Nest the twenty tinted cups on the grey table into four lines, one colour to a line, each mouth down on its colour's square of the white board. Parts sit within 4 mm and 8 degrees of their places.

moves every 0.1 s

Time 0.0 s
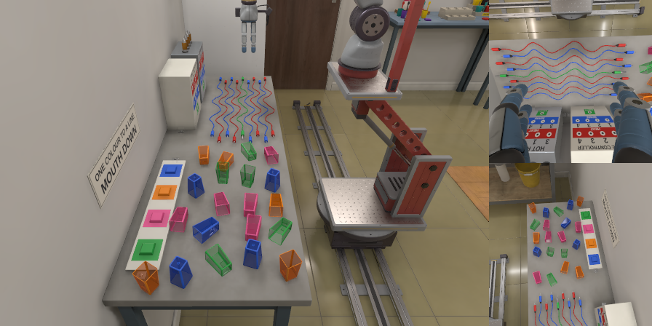C537 R504597577500600500499500400126t518426647i518574647m482574647r482426647e578475572

hold
B500502504
B500506515
B500513530
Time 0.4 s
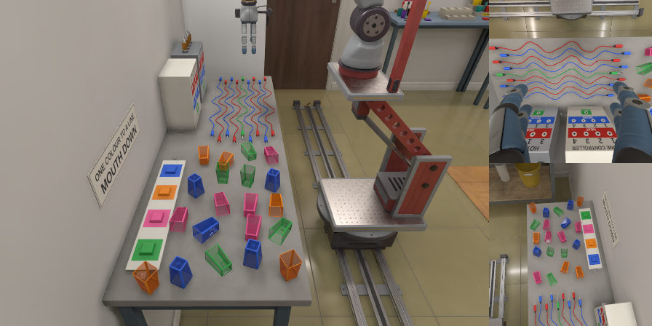C537 R503597571500600500502500400126t518426647i518574647m482574647r482426647e578475570

B500519544
B501524556
B502528566
B504531572
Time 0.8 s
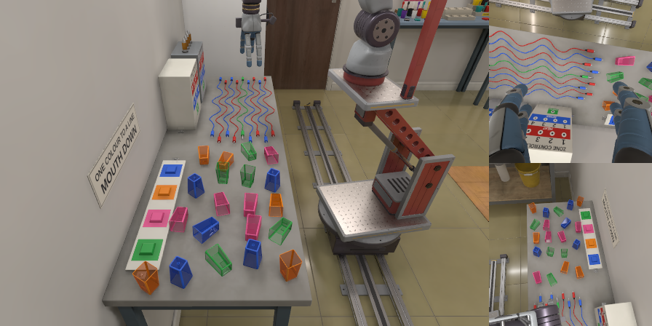C537 R505597533500600500519500402126t518426647i518574647m482574647r482426647e579476546

B506532575
B507532574
B508529571
B509525563
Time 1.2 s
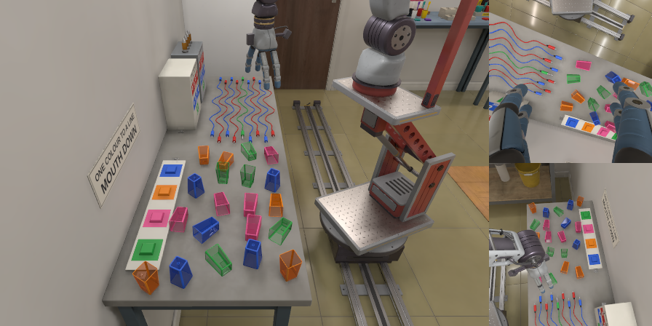C537 R514597485500600501540501408126t518426647i518574647m482574647r482426647e583475514

B508521553
B507516541
B506510527
B502504512
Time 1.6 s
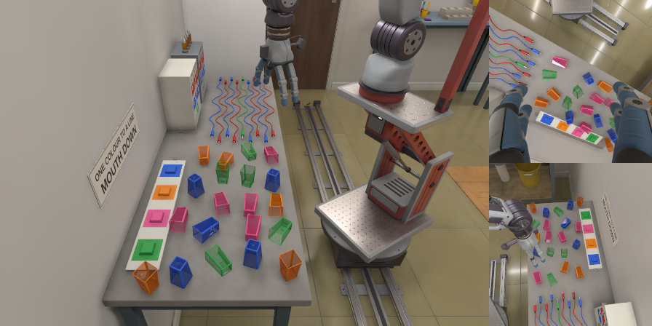C537 R521597463500600501549501413126t518426647i518574647m482574647r482426647e588475496

hold
hold
hold
hold
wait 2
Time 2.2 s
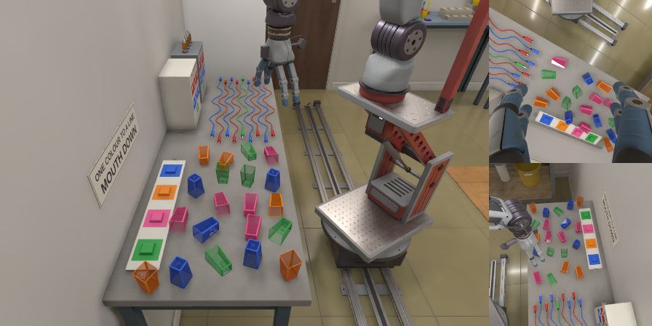C537 R521597463500600501549500413126t518426647i518574647m482574647r482426647e588475496

Re502501501
hold
R500500500e504504502
Re505505502
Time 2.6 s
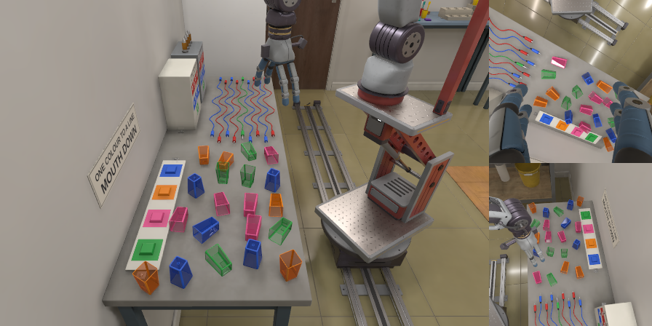C537 R521597463500600500549500413126t518426647i518574647m482574647r482426647e589476496

R500500500e506507502
Re507508503
Re507510503
Re507512503
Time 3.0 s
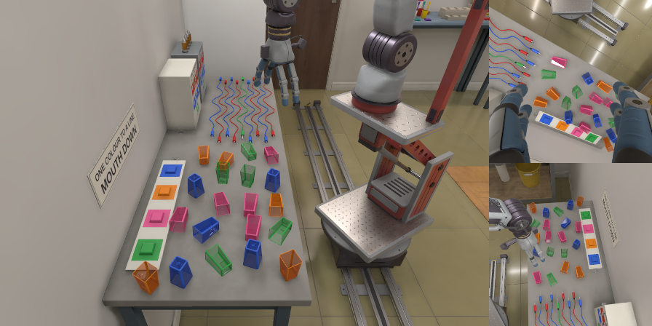C537 R521597463500600500549500413126t518426647i518574647m482574647r482426647e591480497

Re509513504
Re509515504
Re509516504
Re509517504
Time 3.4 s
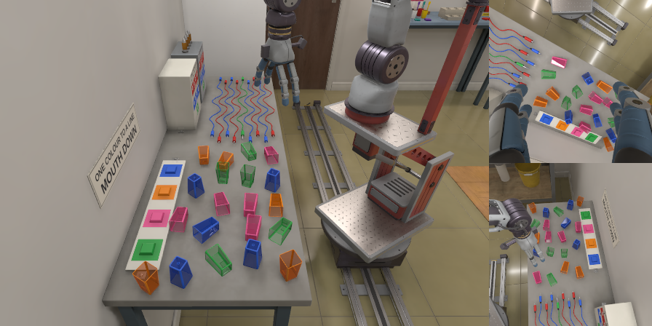C537 R521597463500600500549500413126t518426647i518574647m482574647r482426647e595486499

Re509518504
Re509519504
Re508519503
Re508519503
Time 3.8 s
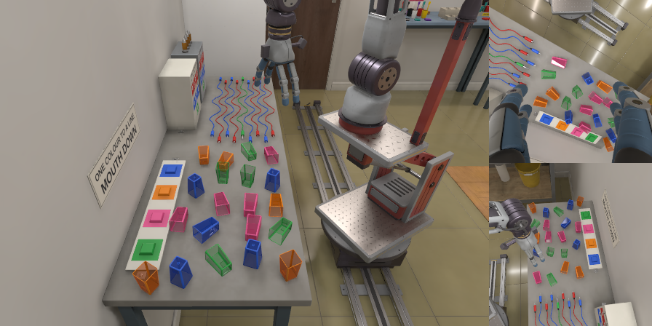C537 R521596463500600500549500413126t518426647i518574647m482574647r482426647e599494500

Re507519503
Re507520503
R500501500e506521502
Re506521502
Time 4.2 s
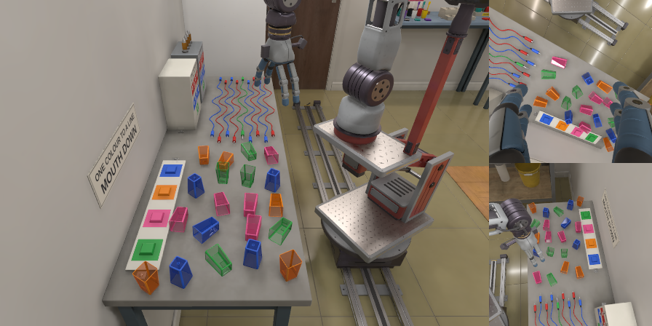C537 R521597463500600501549500413126t518426647i518574647m482574647r482426647e602502501

Re505519502
Re504516501
Re503513501
Re502510501
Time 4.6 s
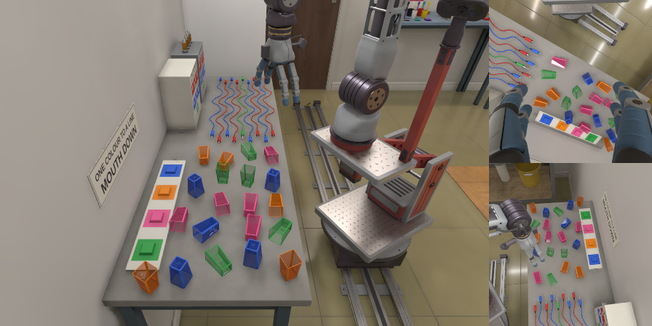C537 R521597463500600501549500413126t518426647i518574647m482574647r482426647e604509502

Re501508500
R500501500
hold
hold
hold
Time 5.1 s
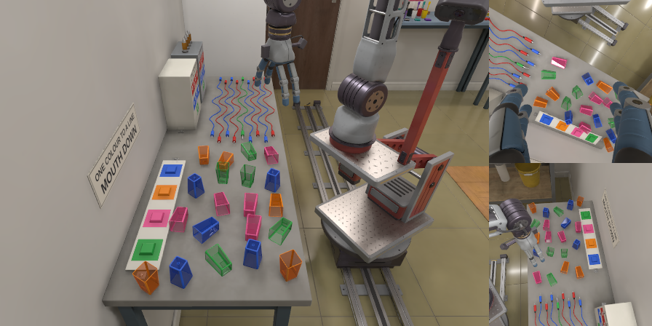C537 R521597463500600501549500413126t518426647i518574647m482574647r482426647e604511502

R499496500500504500500t500502500i500498500m500498500r500502500
R497492500501509501500t500506500i500494500m500494500r500506500
R492494500502516503500t500509500i500491500m500491500r500509500
R488500499503524504500t500510500i500490500m500490500r500510500
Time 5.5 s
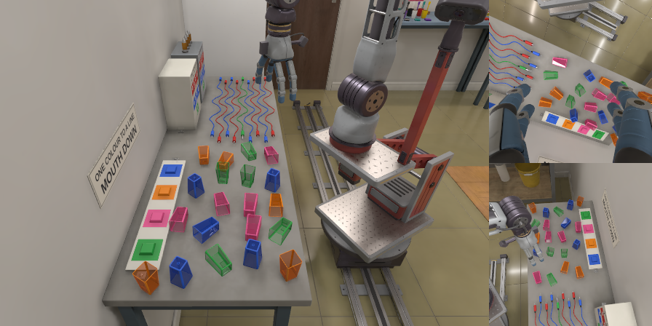C537 R520594463498600502538503407120t518432647i518568647m482568647r482432647e604511502

R482506499504532504500t500509500i500490500m500490500r500510500
R478512499505538505500t500507500i500490500m500490500r500510500
R475517500505540505500t500506500i500489500m500489500r500511500
R474519500505541506500t500505500i500489500m500489500r500511500
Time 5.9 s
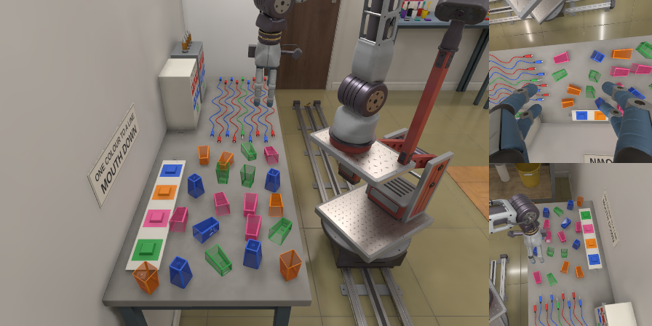C537 R511599463495599511486510401097t518443647i518555647m482555647r482445647e596512498

R473522500505541506500t500506500i500489500m500489500r500511500
R474525499505540506500t500507500i500489500m500489500r500511500
R473528500505540506500t500508500i500489500m500489500r500511500
R473530500505540506500t500508500i500489500m500489500r500511500
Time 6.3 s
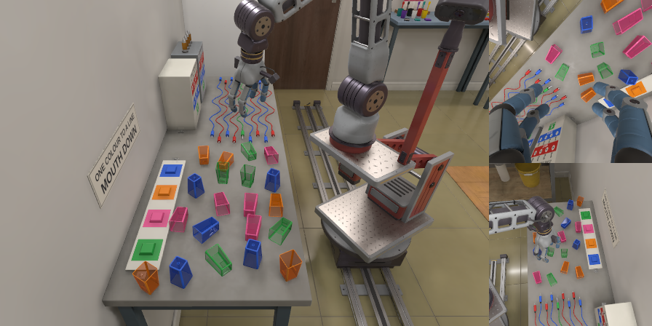C537 R500609464496598522433513427075t518451647i518542647m482542647r482458647e581514490

R474533500505540506500t500509500i500488500m500488500r500512500
R474536500505539506500t500509500i500495500m500495500r500505500
R475539500505539506500t500509500i500495500m500495500r500505500
R476542500505538506500t500509500
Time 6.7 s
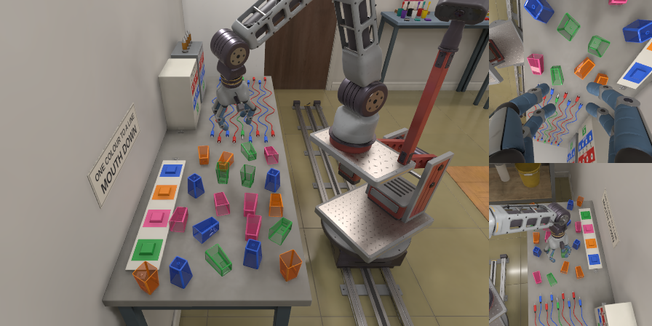C537 R489624464503596529403510477055t518462647i518533647m482533647r482467647e563521482

R478547500504536506500t500505500
R480550500504534506500
R485548501503528504500t500504499i500493498m500493498r500507498
R490543501502520503500t500503500i500500499m500500499r500500499
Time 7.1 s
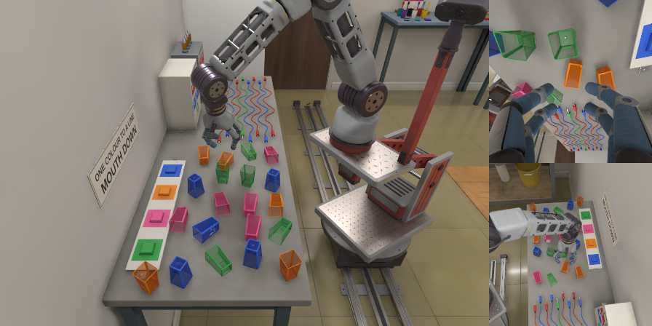C537 R481644464511594532403503525046t518468647i518530647m482530647r482470647e545531476

R495533501501513503500t500502500i500501500m500501500r500499500
R498523501501507502500
R500511501
R500504500
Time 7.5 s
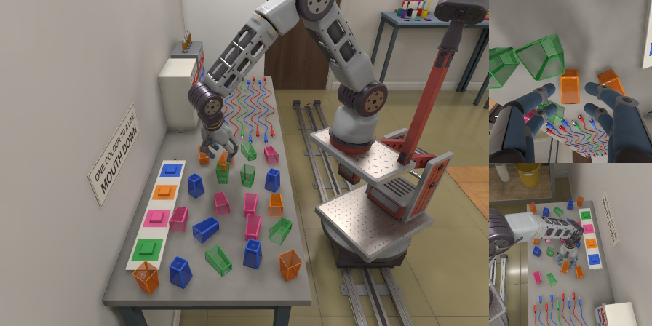C537 R479655465513594532407500538045t518470647i518530647m482530647r482470647e539536474

hold
hold
R501503501
R501507502
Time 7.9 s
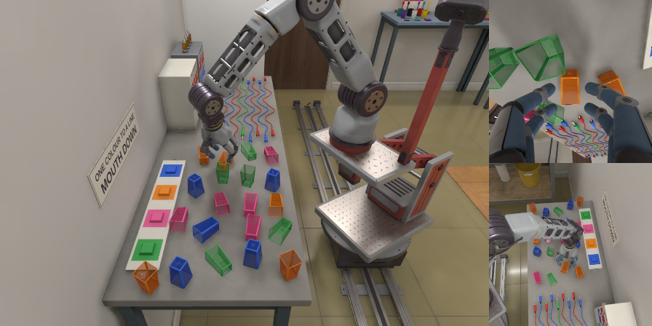C537 R480655465513594532407500537045t518470647i518530647m482530647r482470647e539536474

R501511502
R501513502
R501514502501501500500
R501512502
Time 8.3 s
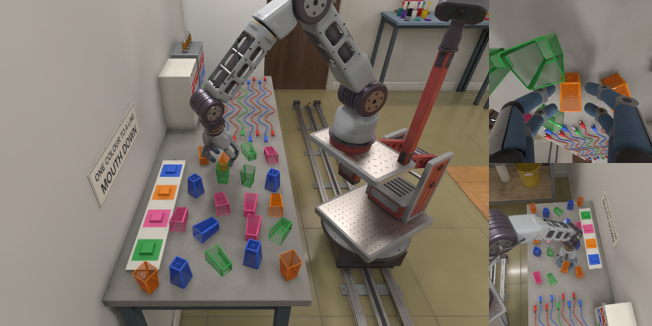C537 R480660466513594532407500538045t518470647i518530647m482530647r482470647e537538473

R501509501500500500500
R500505501
R500503501
hold
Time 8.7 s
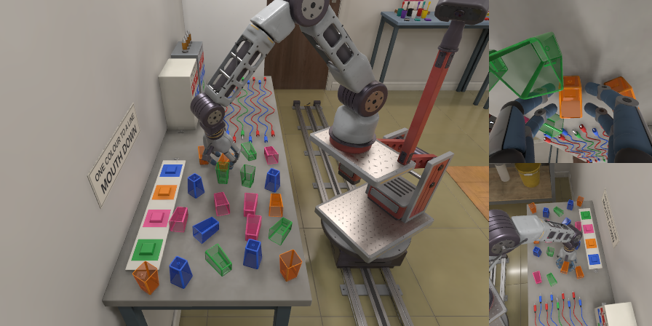C537 R480663466513594532407500538045t518470647i518530647m482530647r482470647e536539473

hold
hold
Rt500504500i500496500m500496500r500504500
Rt500505500i500495500m500495500r500505500
Rt500505500i500495500m500495500r500505500
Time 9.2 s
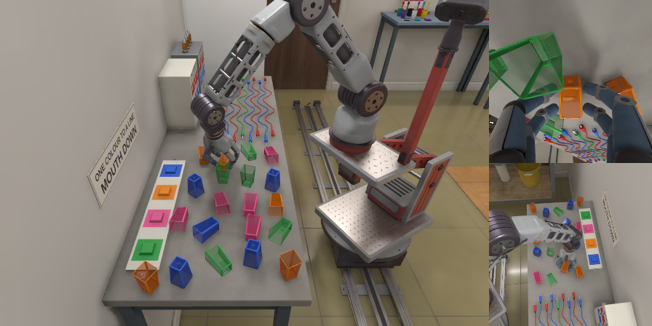C537 R480663466513594532407500538039t518473647i518528647m482528647r482472647e536539473

Rt500505500i500495500m500495500r500505500
Rt500505500i500495500m500499500r500501500
Rt500505500i500495500
Rt500502499i500498499m500497499r500503499
Rt500505498i500493498m500490498r500509498
hold
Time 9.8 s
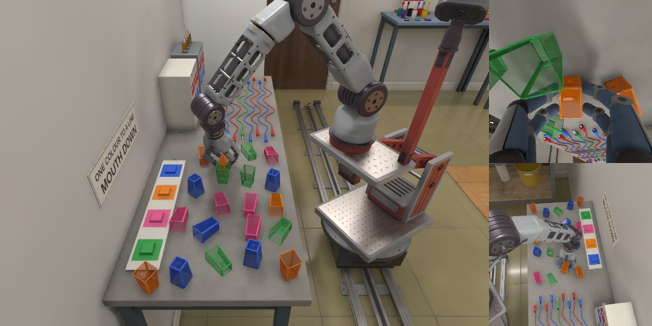C537 R480663466513594532407500538031t518477647i518524647m482526647r482474647e536539473

Rm500492498
hold
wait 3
R500491500
R500481500499500500500
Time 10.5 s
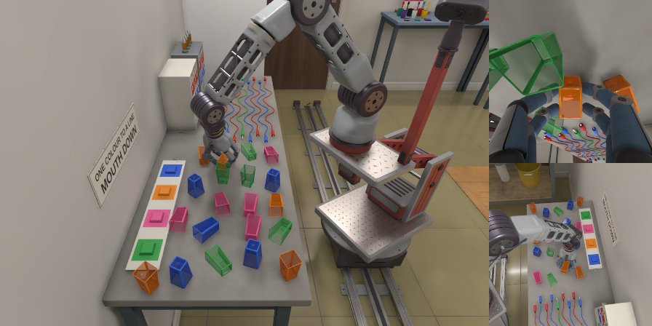C537 R480661466513594532407500538030t518477647i518523647m482525647r482475647e536539473

R498469499496499500500
R494461497491498500500
R484457491480497500500
R473461484469495499500
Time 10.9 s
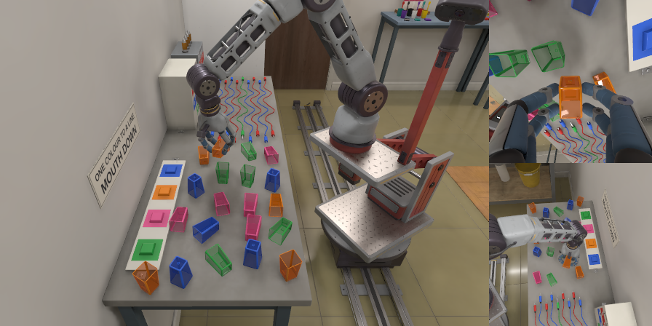C537 R477647464512598518407505535030t518477647i518523647m482525647r482475647e543532479

R464470479462493500500
R460479477460492503500
R458489476460493505500
R458495475459494506500
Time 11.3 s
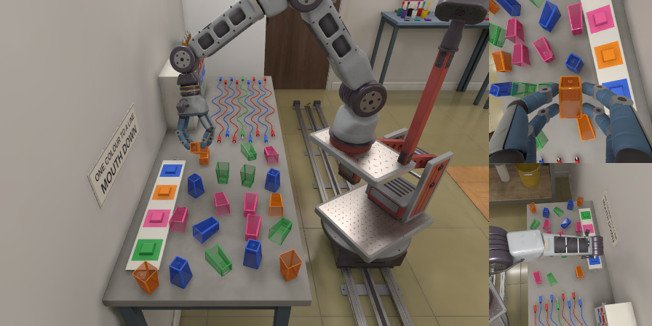C537 R459637451510591459403518516030t518477647i518523647m482525647r482475647e537534489

R458503474459495508500
R457508475459496510500
R458516475459497511500
R462524477460498511500
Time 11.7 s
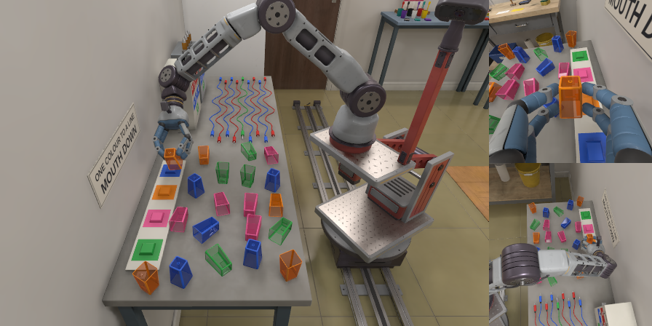C537 R442640440503554416400509501030t518477647i518523647m482525647r482475647e521549496

R471532482467500510500
R480536488475501508500
R490532493485501505500
R497526497
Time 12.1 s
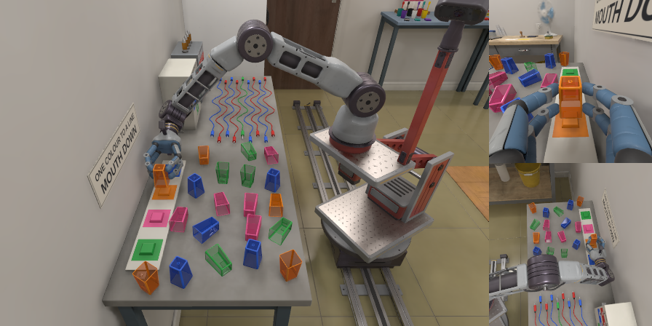C537 R435651435500528404400499500030t518477647i518523647m482525647r482475647e506571498

R500513499
hold
R501501500
hold
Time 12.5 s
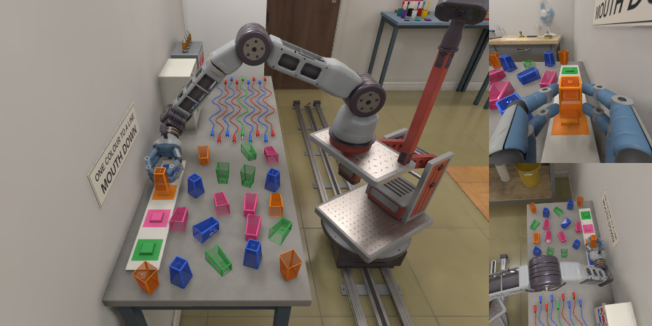C537 R435654435499527404400499501030t518477647i518523647m482525647r482475647e505574498

hold
hold
R501504501
R501507501501500500500
R501511501
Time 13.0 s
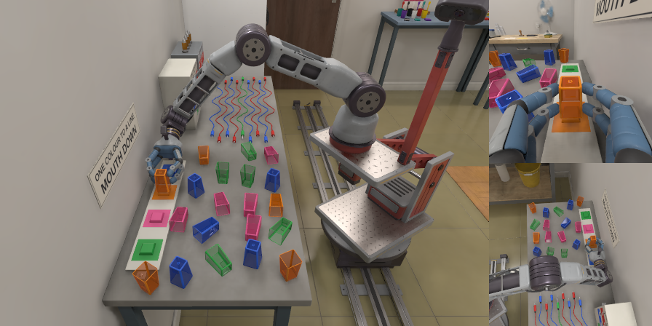C537 R435656435499527404400499501030t518477647i518523647m482525647r482475647e505574498

R500512500
R500511500
R500507500
hold
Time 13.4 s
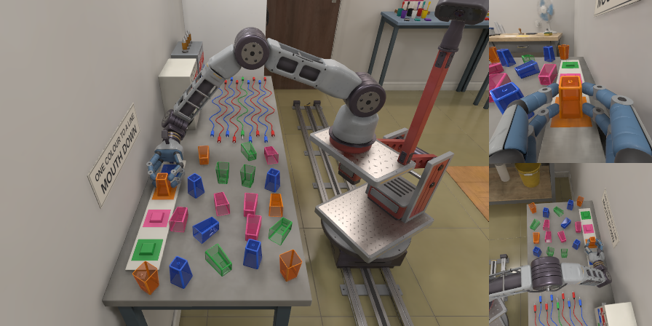C537 R435660435499527404400499501030t518477647i518523647m482525647r482475647e504577498

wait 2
R500501500t500502499i500496499m500496499r500504499
Rt500501500i500499500m500499500r500501500
R500501500t500499500i500501500m500501500r500499500
Ri500501500
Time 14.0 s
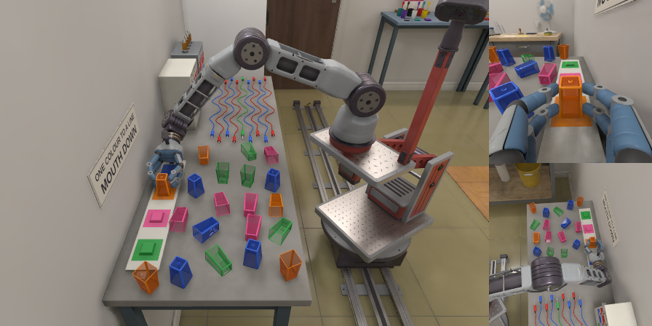C537 R435660435499527404400499501032t518477647i518524647m482526647r482474647e504577498

R500501500t500499500i500501500m500501500r500499500
Rt500499500i500501500m500501500r500499500
Rt500495500i500505500m500505500r500495500
Rt500494500
Rm500503500r500497500
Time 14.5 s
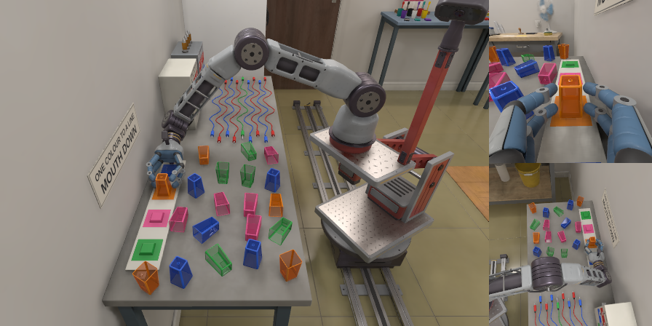C537 R435660435499527404400499501041t518472647i518528647m482530647r482470647e504577498

R500497502m500500499
R500492504r500501500
R501484509
R503476513501500499500
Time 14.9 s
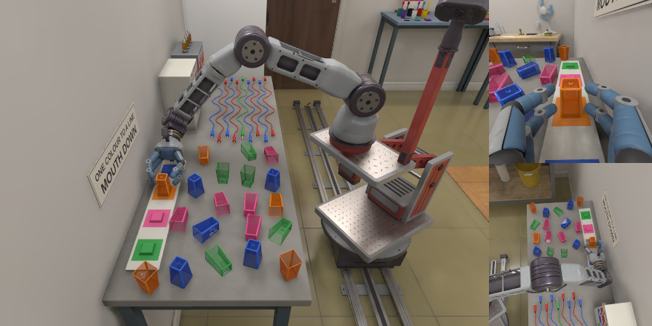C537 R435657437499527404400499501044t518470647i518530647m482530646r482470647e505575499

R517473510505500499500
R535475501509500500500
R550480492512501500500
R557486489513501499500
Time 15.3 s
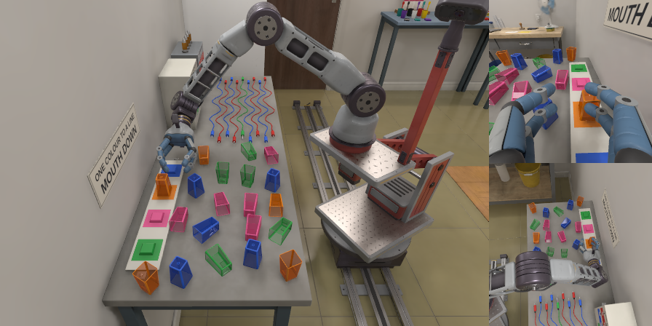C537 R445648439498536407400499501044t518470647i518530647m482530646r482470647e516556498

R562490486513501499500
R562493485513501499500
R563496485513500499500
R563498485513500499500
